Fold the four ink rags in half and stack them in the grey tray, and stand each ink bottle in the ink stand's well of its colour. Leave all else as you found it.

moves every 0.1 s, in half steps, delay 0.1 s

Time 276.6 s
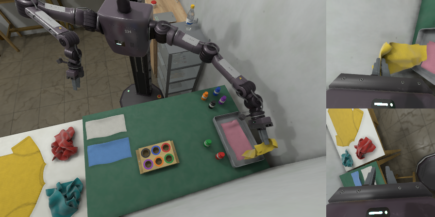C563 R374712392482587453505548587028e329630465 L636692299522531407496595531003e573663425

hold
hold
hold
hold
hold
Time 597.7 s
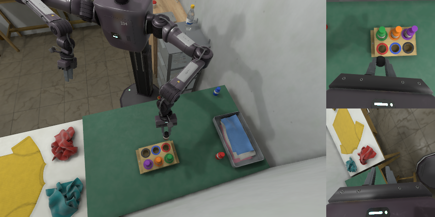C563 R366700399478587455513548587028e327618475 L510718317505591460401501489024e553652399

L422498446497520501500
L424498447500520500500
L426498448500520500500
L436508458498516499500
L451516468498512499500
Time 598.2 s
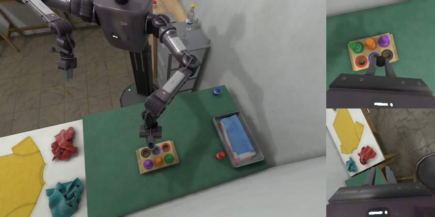C563 R366700399478587455513548587028e327618475 L489719302497591460400500508024e534653388

L476520485499508502500
L495518497
L503512504
hold
hold
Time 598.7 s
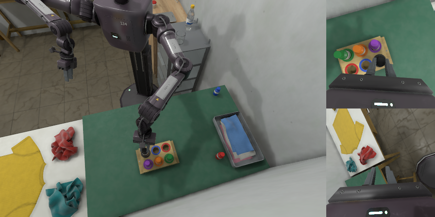C563 R366700399478587455513548587028e327618476 L484723298495591459401500513024e531654386

L501496503
hold
hold
hold
L502496505
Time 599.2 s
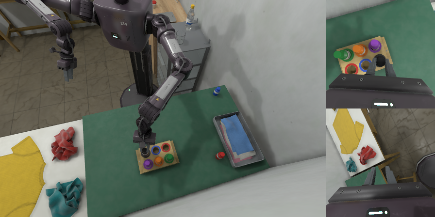C563 R366700399478587455513548587028e327618475 L484723298495591459401500513024e531654386

hold
hold
hold
L502502501
L502506501
L501508503
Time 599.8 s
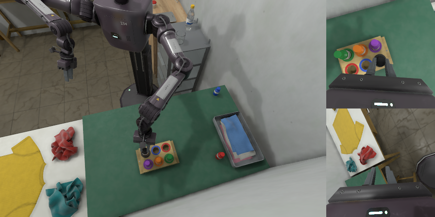C563 R366700399478587455513548587028e327618475 L484724298495591459401500513024e531655387

L500508504
L500512504
L501514503
L501514503
L501514503
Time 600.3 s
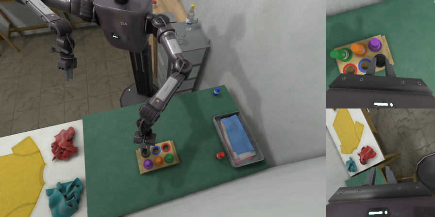C563 R366700399478587455513548587028e327618475 L484728298495591459401500513024e531656387

L501516503
L501514503
L501510503
L501506503
L500502504
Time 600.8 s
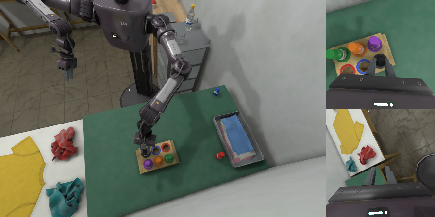C563 R366700399478587455513548587028e327618475 L484731298495591459401500513024e531658387

hold
hold
hold
L501500503501500498518
hold
hold
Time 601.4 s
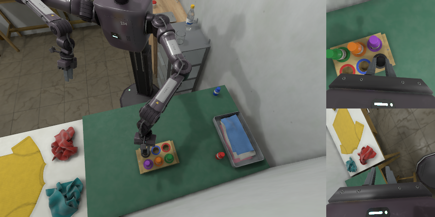C563 R366700399478587455513548587028e327618475 L484731298495591459401501513024e531658387

hold
hold
hold
L499496502
hold
L501492503
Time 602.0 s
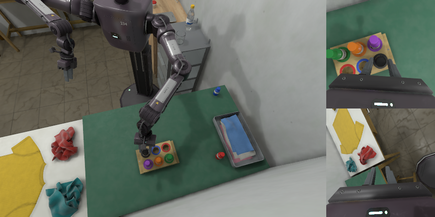C563 R366700399478587455513548587028e327618475 L484732298495591460401501513042e530658386

L501488503
L501478503
L501468503
L501470503
L501484503
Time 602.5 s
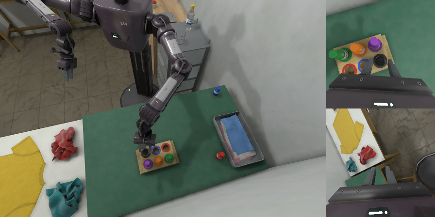C563 R366700399478587455513548587028e327618475 L484726298495591460401501513042e531655386

hold
hold
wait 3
L500500504
hold
hold
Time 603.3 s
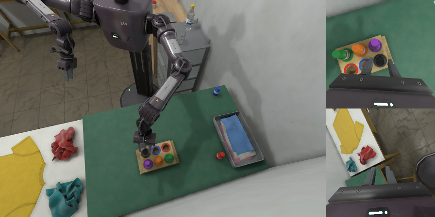C563 R366700399478587455513548587028e327618475 L484726298495591460401501513042e531655386

hold
L501484503
L503468506500498500500
L520462522500494500500
L543466538497488501500
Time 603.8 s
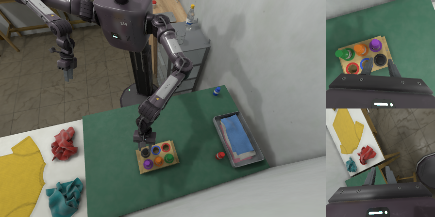C563 R366700399478587455513548587028e327618475 L486721300496591460401501511042e534654387

L563480556498482499500
L576494567500478500503e568492538
Re503496495 L577500568500478500500e567494544
L576500570500478500500
L576500570500476500500
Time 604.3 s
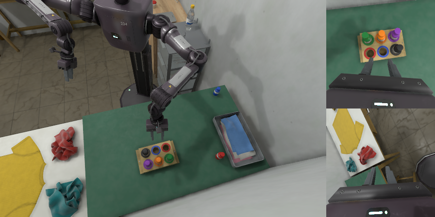C563 R366700399478586455513549586028e328617475 L505718317504591458400501491045e553652399

L578502570500476500500
L574500570500478500500
L575500571501478498500
L578500570499478497500
L576498570498478499500
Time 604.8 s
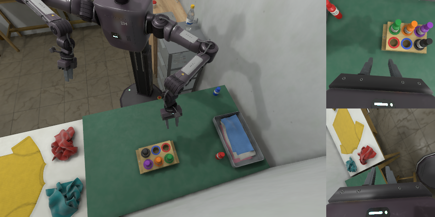C563 R366700399478587455513548587028e328618475 L527719336514590459405501470045e568650417

L575498571500476500500
L575500571500476500503
L576500570500478500500
L576500570500478500500
L575498571498478499500
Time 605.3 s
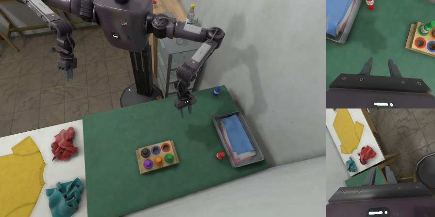C563 R366700399478587455513548587028e328617475 L549719355523590463414501449045e577645438

L575500571498478499500e514482577
L577500572501476498500e507488576
L574498570500476500500
L574498570500478500500
L575500571498478499500
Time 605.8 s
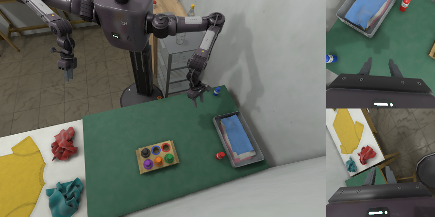C563 R366700399478587455513548587028e328618475 L570719374531590468427501432048e579640461

L575500573498478499503e488486575
L576500574500478500500e484490573
L575498571498476499500e482490565
L575498571499476497500e480490560
L575500571501478498500e479490552
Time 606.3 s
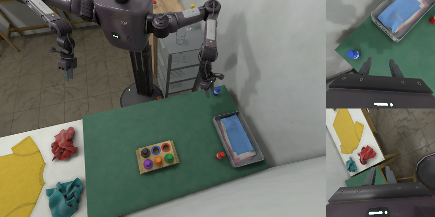C563 R366700399478587455513548587028e328617475 L591719393538589475444500417051e574636482

L574500570500478500500e478494550
L568506568498478499500
L561512559498480499500
L539524541500488500500
L517532520
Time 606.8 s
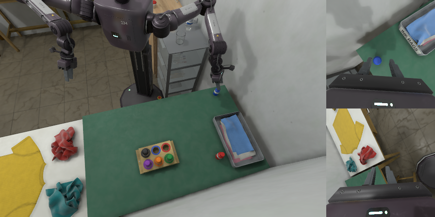C563 R366700399478587455513548587028e328617475 L609723409541589481459500409051e570635491

L503530506
L499522502
hold
L498500504
hold
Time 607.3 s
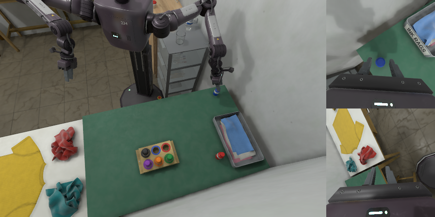C563 R366700399478587455513548587028e328617475 L609728410542589481459500409051e570636491

L499498502
L499500502
L496506500e504512497
L495514502e504514497
L496520503e504504493
L498520504e504502493
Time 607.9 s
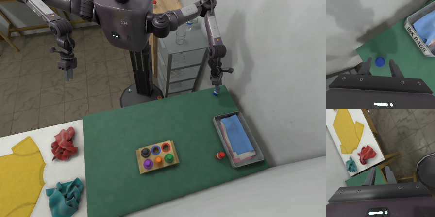C563 R366700399478587455513548587028e328617475 L609731410542589481459500409051e571637490

L498514504e503504495
L497510501e502502496
Le502502496
hold
hold
